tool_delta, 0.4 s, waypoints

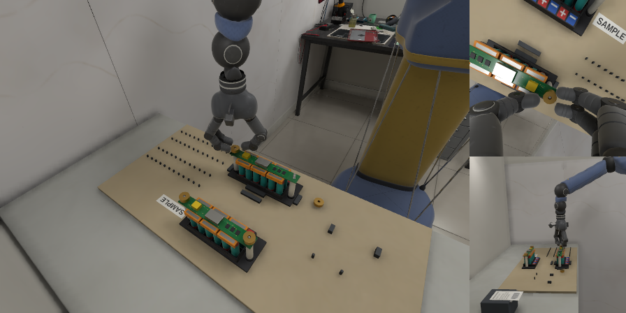R -17 423 498, 0 100 0, -98 0 19, 25, tips 0 -24 159, 15 23 160, -15 23 160. Base. Camera 529, -3 67 74, 100 5 0

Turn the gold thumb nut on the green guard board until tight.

R500502502500500501488t500506500i500493500m500493500 B500500500
